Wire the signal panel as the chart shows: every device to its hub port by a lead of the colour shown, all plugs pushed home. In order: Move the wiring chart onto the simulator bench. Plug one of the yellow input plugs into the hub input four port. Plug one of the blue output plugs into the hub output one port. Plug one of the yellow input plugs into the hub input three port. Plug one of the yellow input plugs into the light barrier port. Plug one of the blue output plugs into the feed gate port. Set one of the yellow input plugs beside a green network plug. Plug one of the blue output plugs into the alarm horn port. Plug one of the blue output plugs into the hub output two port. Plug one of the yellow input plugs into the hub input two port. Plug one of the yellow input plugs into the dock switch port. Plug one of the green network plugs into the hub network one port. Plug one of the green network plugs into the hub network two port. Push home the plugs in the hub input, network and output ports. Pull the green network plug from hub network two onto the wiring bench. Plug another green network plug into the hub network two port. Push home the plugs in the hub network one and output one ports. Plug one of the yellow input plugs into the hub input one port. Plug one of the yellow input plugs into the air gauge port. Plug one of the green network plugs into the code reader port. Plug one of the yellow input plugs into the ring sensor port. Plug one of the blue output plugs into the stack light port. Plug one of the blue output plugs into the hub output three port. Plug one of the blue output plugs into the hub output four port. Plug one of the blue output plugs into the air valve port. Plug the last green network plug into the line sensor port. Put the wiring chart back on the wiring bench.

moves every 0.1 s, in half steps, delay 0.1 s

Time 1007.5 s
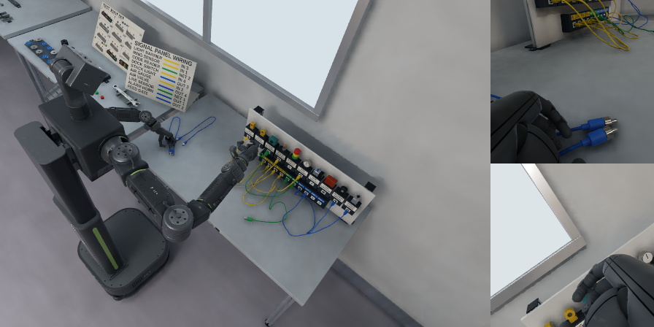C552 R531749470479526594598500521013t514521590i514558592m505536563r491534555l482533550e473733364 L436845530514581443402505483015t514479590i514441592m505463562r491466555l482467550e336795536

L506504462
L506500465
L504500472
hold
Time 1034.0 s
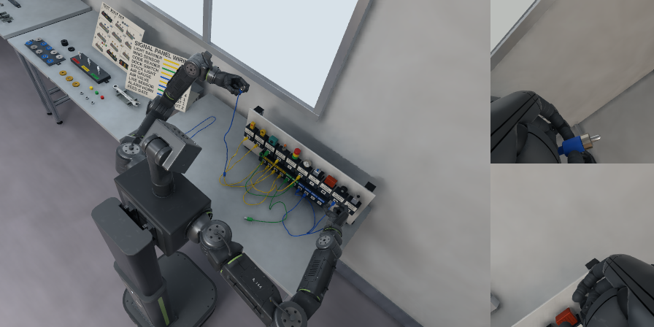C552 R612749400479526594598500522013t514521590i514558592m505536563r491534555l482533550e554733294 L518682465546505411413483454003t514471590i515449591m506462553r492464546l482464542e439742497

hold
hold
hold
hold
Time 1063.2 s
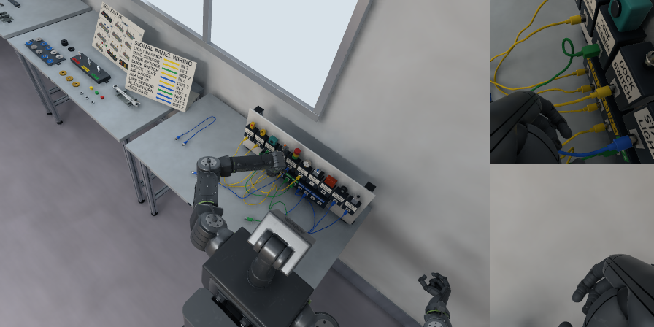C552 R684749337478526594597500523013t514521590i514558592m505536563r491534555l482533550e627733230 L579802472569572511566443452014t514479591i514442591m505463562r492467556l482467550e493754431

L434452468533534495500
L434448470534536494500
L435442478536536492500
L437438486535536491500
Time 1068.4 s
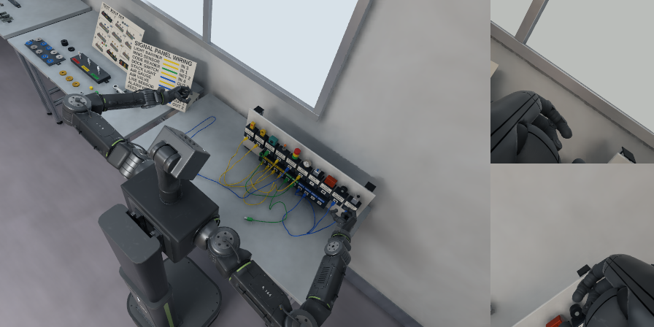C552 R616749398479526594598500522013t514521590i514558592m505536563r491534555l482533550e561733289 L467750532596526488488500401014t514479591i514442591m505463562r492467556l482467550e372718463

B499562500
B500557500
B500552500
B500546500
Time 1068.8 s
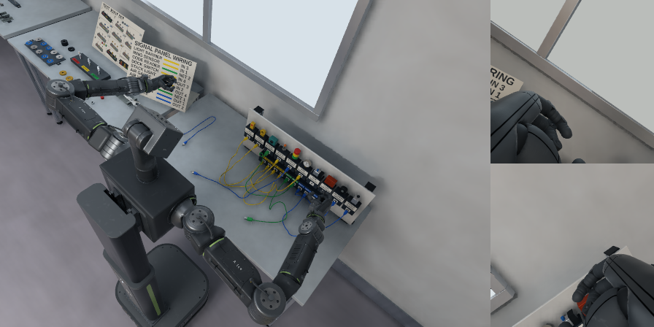C552 R596749414479526594598500522013t514521590i514558592m505536563r491534555l482533550e542733306 L448750548596526488488500401014t514479591i514442591m505463562r492467556l482467550e352718480

B500540500
B500533500
B500526500
B500518500
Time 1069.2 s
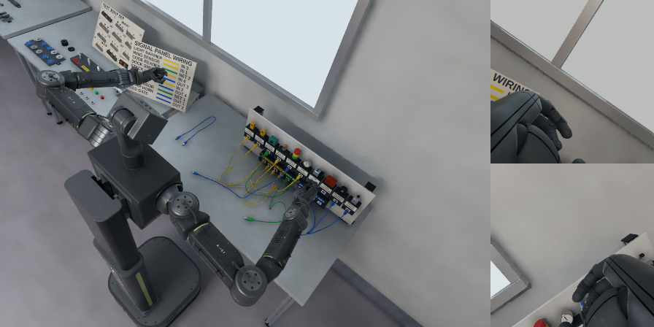C552 R585749425479526594598500522013t514521590i514558592m505536563r491534555l482533550e529733317 L436750559596526488488500401014t514479591i514442591m505463562r492467556l482467550e340718492

B500511500
B502504500
B512501500
B527499499
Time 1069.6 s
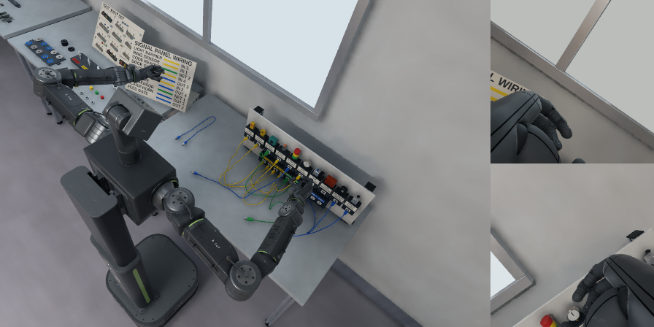C552 R582749428479526594598500522013t514521590i514558592m505536563r491534555l482533550e525733321 L434749562596526488488500401014t514479591i514442591m505463562r492467556l482467550e336719496

B539500499
B543500500
B539500500
B528500500
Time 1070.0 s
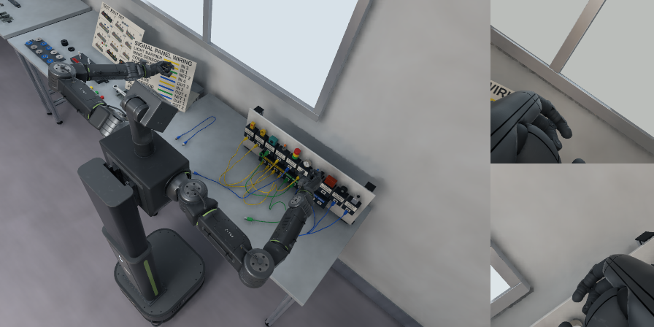C552 R594750439479526594598500522013t514521590i514558592m505536563r491534555l482533550e534733331 L445750574596526488488500401014t514479591i514442591m505463562r492467556l482467550e345719506

hold
hold
hold
hold
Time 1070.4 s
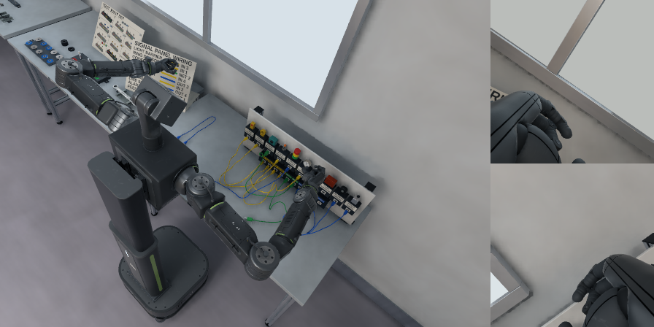C552 R596749442479526594598500522013t514521590i514558592m505536563r491534555l482533550e538733335 L447749576596526488488500401014t514479591i514442591m505463562r492467556l482467550e350718510

hold
hold
hold
hold
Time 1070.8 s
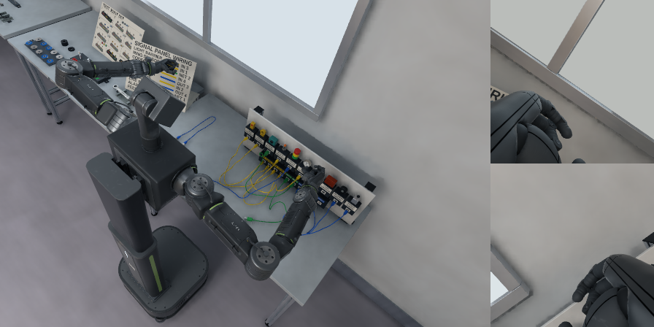C552 R597750443479526594598500522013t514521590i514558592m505536563r491534555l482533550e539733336 L448750577596526488488500401014t514479591i514442591m505463562r492467556l482467550e350719511

hold
hold
hold
hold
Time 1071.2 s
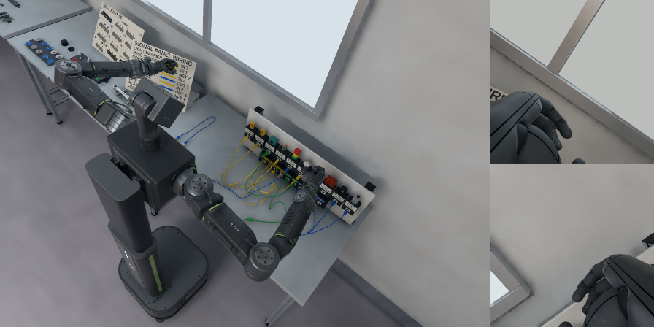C552 R596749442479526594598500522013t514521590i514558592m505536563r491534555l482533550e539733336 L448749576596526488488500401014t514479591i514442591m505463562r492467556l482467550e350718511

R496502504499498499500
R479514519493490498500
R451536547482476495500
R412570582466458492500
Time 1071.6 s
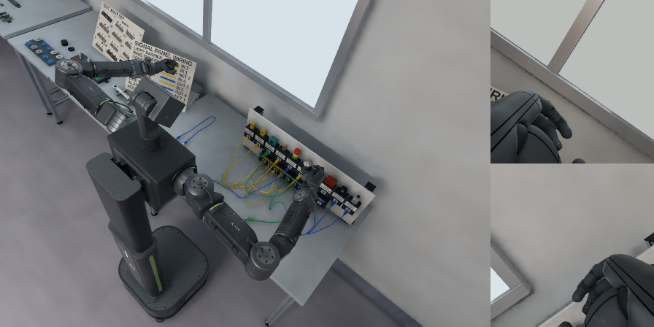C552 R595750444477527593597500524013t514521590i514558592m505536563r491534555l482533550e539733336 L448749577596526488488500401014t514479591i514442591m505463562r492467556l482467550e350718511

R369610609451438487500
R326648624440422484500
R288676620436410479500e579534612
R256694606436404477500e576564630
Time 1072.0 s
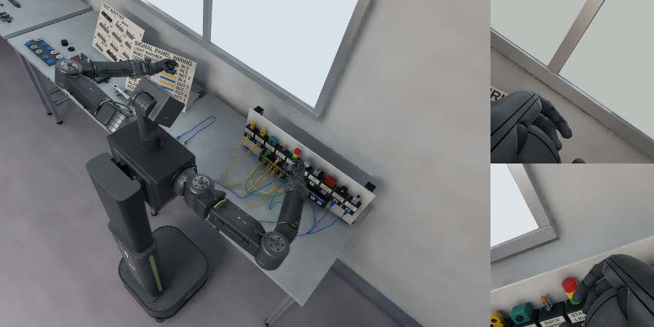C552 R575768459453550572585504553013t514521590i514558592m505536563r491534555l482533550e547733345 L448749577596526488488500401014t514479591i514442591m505463562r492467556l482467550e350719511

R238696585442404471500e562602641
R232682566455412468500e539632642
R238656555472424469500e508660635
R255618550490442471500e476674621
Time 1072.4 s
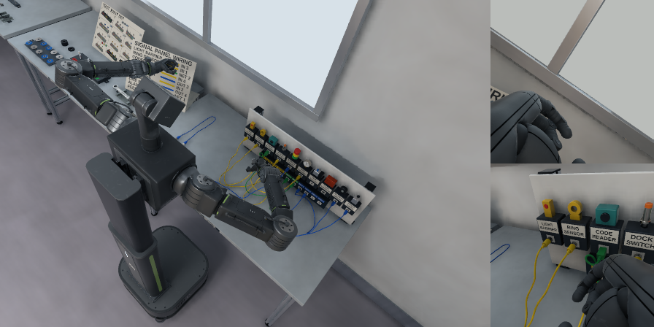C552 R536798472437573525551515585013t514521590i514558592m505536563r491534555l482533550e558744365 L448749577596526488488500401014t514479591i514442591m505463562r492467556l482467550e350718511

R281580549503462476500e446678602
R313544549514482480500e423670579
R349514547519500485500e410650559
R387496542520510493500e409624539
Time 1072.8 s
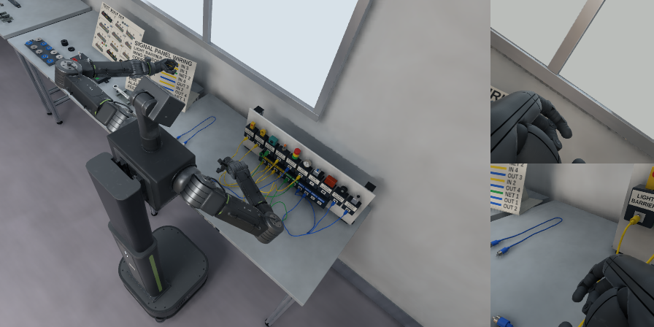C552 R503812479443581511533510594013t514521590i514558592m505536563r491534555l482533550e553770382 L448749577596526488488500401014t514479591i514442591m505463562r492467556l482467550e350718511

R422486533519516497500e419596524
R452486521513514499500e440564514
R475490511508510500500
hold
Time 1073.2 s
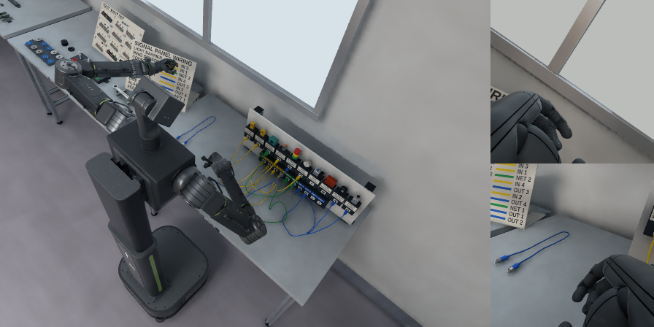C552 R490810485446581522539501592013t514521590i514558592m505536563r491534555l482533550e541787387 L448750577596526488488500401014t514479591i514442591m505463562r492467556l482467550e350718511

hold
hold
hold
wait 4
R492532500
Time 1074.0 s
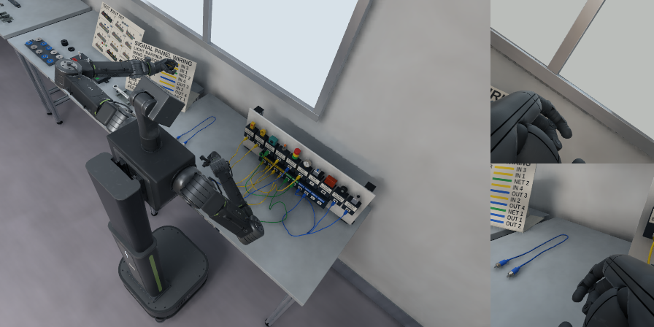C552 R490810486446581524540500591013t514521590i514558592m505536563r491534555l482533550e538789388 L448749577596526488488500401014t514479591i514442591m505463562r492467556l482467550e350718511

R483564505
R474594507
R473604508
R476610506
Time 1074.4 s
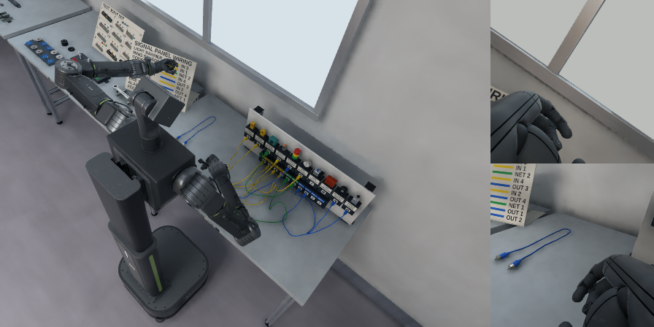C552 R487819487446581523540501591013t514521590i514558592m505536563r491534555l482533550e535792387 L448749577596526488488500401014t514479591i514442591m505463562r492467556l482467550e350718511

R483610502
R490596501
R495578497e479514497
R497550497e489508499
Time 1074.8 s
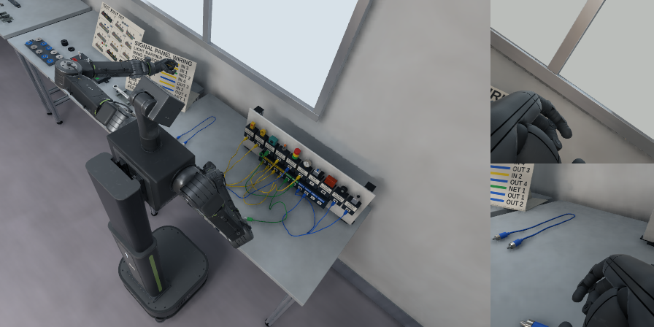C552 R485835488446581523540500592013t514521590i514558592m505536563r491534555l482533550e529796386 L448749577596526488488500401014t514479591i514442591m505463562r492467556l482467550e350718511

Re496504501
hold
hold
hold
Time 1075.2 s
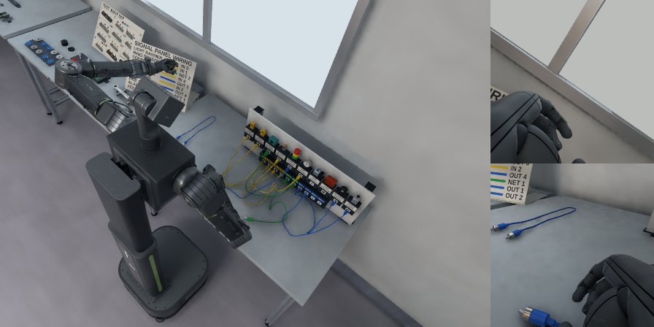C552 R484840488446581524540500591013t514521590i514558592m505536563r491534555l482533550e528797386 L448750577596526488488500401014t514479591i514442591m505463562r492467556l482467550e350719511

hold
R478502506504494499500
R460508515507490496500
R449516518510486496500
R452522516509488498500
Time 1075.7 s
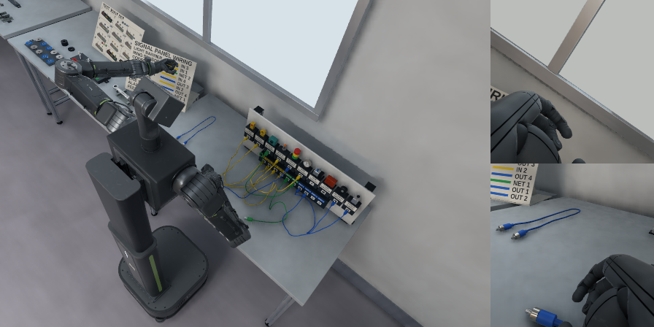C552 R481841489446581523538498593013t514521590i514558592m505536563r491534555l482533550e527798387 L448749577596526488488500401014t514479591i514442591m505463562r492467556l482467550e350719511

R467528511506492497500
R478530506
R489528502
R494522500
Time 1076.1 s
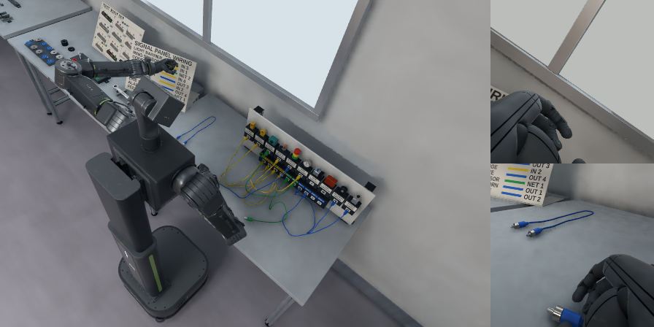C552 R476845491446581524534495594013t514521590i514558592m505536563r491534555l482533550e523800390 L448750577596526488488500401014t514479591i514442591m505463562r492467556l482467550e350719511

R496514498
hold
hold
Rt500502500i501497500
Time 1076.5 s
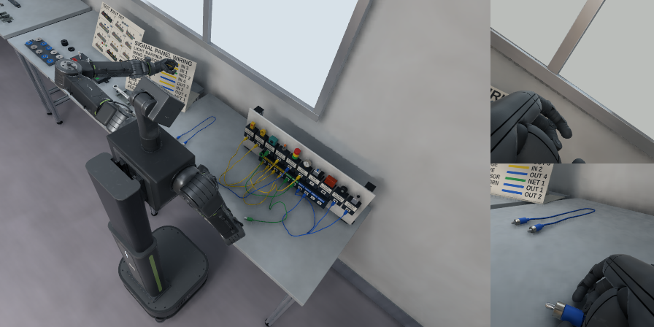C552 R475847491446581524533495594013t515521590i514558592m505536562r491534555l482533550e521801391 L448749577596526488488500401014t514479591i514442591m505463562r492467556l482467550e350719511

Rt500505500i501495500
Ri501495500
Rt499501501i500495500
Rt499498500i500495500
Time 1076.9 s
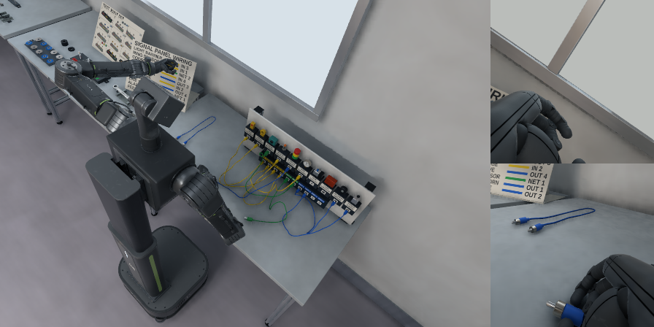C552 R475847491446581524533495594008t515524590i515553592m505536562r491534555l482533550e521801391 L448749577596526488488500401014t514479591i514442591m505463562r492467556l482467550e350719511

Ri500495500
Ri501495500
Ri501495500
R500502497i501495500
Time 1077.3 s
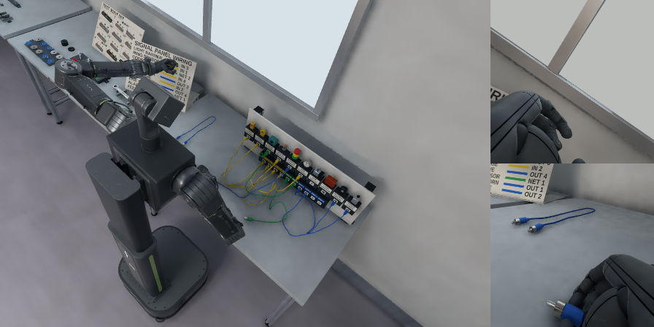C552 R475847491446581524534495594006t515523590i516548592m505536562r491534555l482533550e521801391 L448750577596526488488500401014t514479591i514442591m505463562r492467556l482467550e350719511

Rt499500500i500499499
Rt500505499i501495497m500500499r500500499l500500499
Rt500509498i501492495m500500497r500500498l501500498
Rt500511497i502490494r500500498
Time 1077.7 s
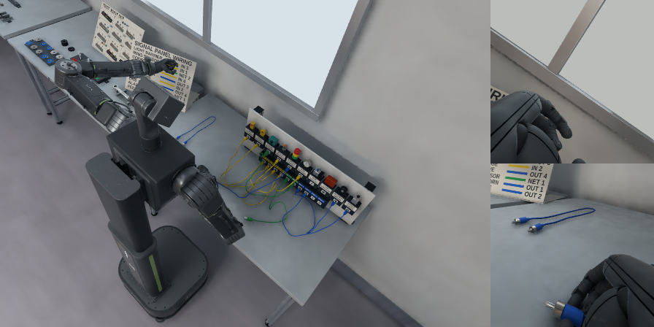C552 R475847491446581524534495594004t515524590i516546592m505536562r491534555l482533550e521801391 L448749577596526488488500401014t514479591i514442591m505463562r492467556l482467550e350719511

Rt500510496i502489494m500500497r500500498l501500498
Rt500510496m500500497r500500498l501500498
Rr500500498
Rt500510496i502488493m500500497r500500498l500500498
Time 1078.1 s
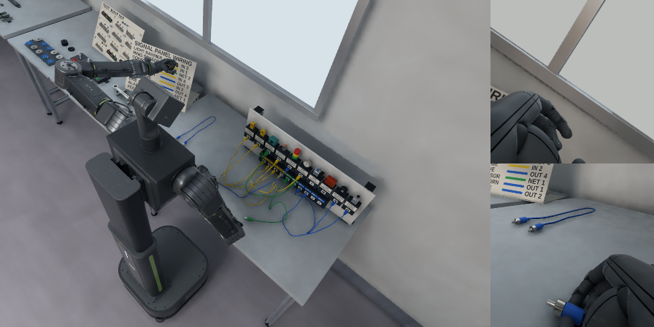C552 R475847491446581524533495594003t516526590i516546592m505536558r491534552l483533547e521801391 L448749577596526488488500401014t514479591i514442591m505463562r492467556l482467550e350719511

hold
Rm500500498r500500498l500500498
Rm500500498r500500498
hold
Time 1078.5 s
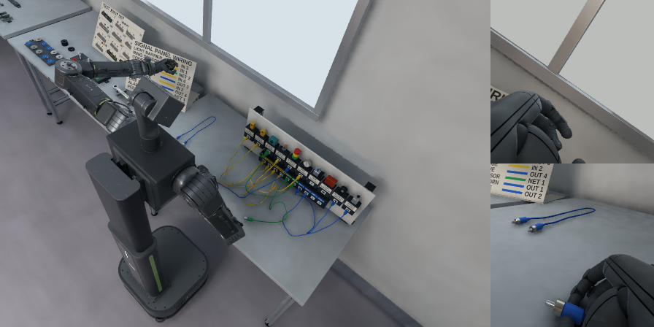C552 R475847491446581524533495594002t516526590i517546592m505536555r492534550l482533545e521801391 L448749577596526488488500401014t514479591i514442591m505463562r492467556l482467550e350719511

hold
Rm500501499r500501498l500501499
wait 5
R500498497t500509496r500501500
R500494497t500504498i500495497
Rt500499500i500500501r500499500
Ri500501500r500499500
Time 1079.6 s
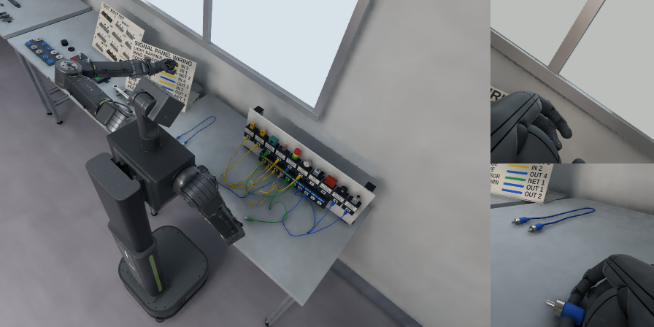C552 R475847491446581523534495594003t516526590i516547593m505537553r492535548l482534544e521801391 L448750577596526488488500401014t514479591i514442591m505463562r492467556l482467550e350719511

Rt500498500i500501500
Rt500498500i500501499
Rt499503499i500494497m500499509r500500507l500499506
Rt499507498i500492496m500499506r500500505l500500504
